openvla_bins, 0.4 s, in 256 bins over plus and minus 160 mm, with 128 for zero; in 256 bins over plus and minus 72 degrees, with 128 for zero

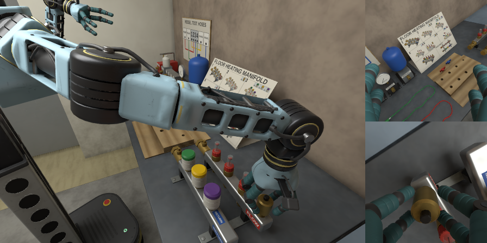R 191 190 434, 3 84 54, -99 -4 11, 27, tips 18 -22 131, 19 22 131, -19 21 131, -19 -22 131. L -357 -437 829, 90 42 9, -27 71 -65, 112, tips 19 66 131, 19 -66 131, -19 -66 131, -19 66 131. Base. Camera 514, -4 -84 -54

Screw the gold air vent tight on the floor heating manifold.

128 128 128 128 131 129 36 128 133 128 128 124 128 128 124 128 128 132 128 128 128 128 128 128 128 255 128 128 128 128 128 128 128 128 128 128 128 128 128 128 128
